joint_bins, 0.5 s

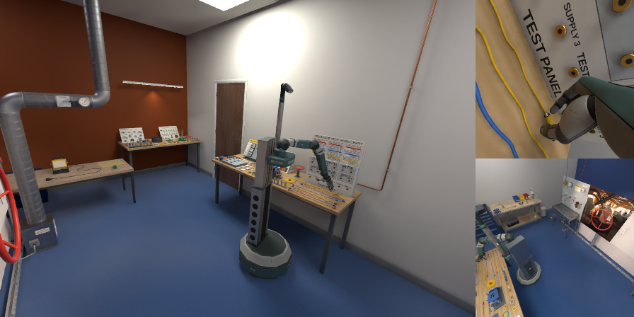R joints -49 85 70 -17 -40, 497 494 831, 42 -10 -90, 17 98 -3, 13, tips 15 27 124, 16 66 125, 6 44 74. Torso joints 857. Base. Camera 627 -1735 1711, -49 82 -28, 85 53 5

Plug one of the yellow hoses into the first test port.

128 133 124 126 125 34 128 128 128 128 128 128 128 128 128 128 128 128 128
